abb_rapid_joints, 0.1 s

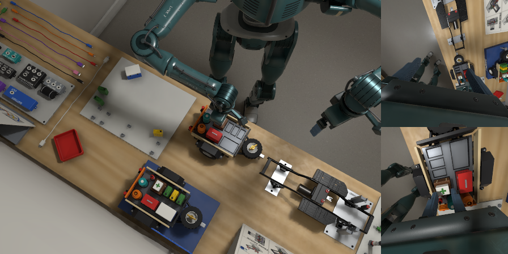R joints 78 34 -92 103 79 -84 3, 433 -111 977, -1 0 -100, 92 -39 0, 31. L joints 122 31 -105 75 -65 99 -103, 516 187 1269, 0 0 -100, 57 -82 0, 110. Torso joints 502. Base. Camera 880 -163 2172, -32 -4 -95, -13 99 0
T_ROB_R: MoveAbsJ [78.5,33.6,-92.4,102.7,78.9,-83.8,2.8], vmax, fine, tool0;
T_ROB_R: g_MoveTo 31.5;
T_ROB_L: MoveAbsJ [122.2,31.0,-105.0,75.0,-64.5,99.3,-103.0], vmax, fine, tool0;
T_ROB_L: g_MoveTo 110.0;
Set_torso [501.9];
Set_base [0.0,0.0,0.0];

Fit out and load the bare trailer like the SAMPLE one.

T_ROB_R: MoveAbsJ [79.4,40.2,-91.5,103.1,80.4,-84.0,-7.4], vmax, fine, tool0;
T_ROB_R: g_MoveTo 29.1;
